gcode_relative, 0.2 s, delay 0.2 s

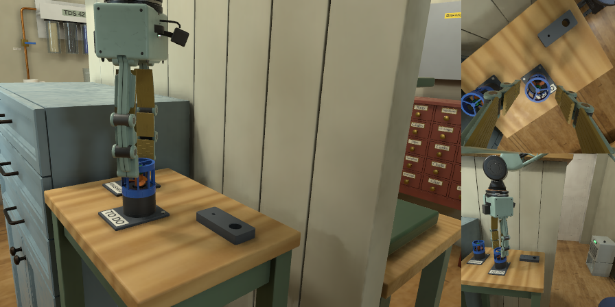R 987 257 111, 0 0 -100, -72 70 0, 84. Camera 434 516 276, 74 -63 -25, -64 -77 4

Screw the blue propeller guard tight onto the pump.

G91 G1 X0.1 Y0.1 Z25.4 A0.0 B0.0 C0.0 S83.6
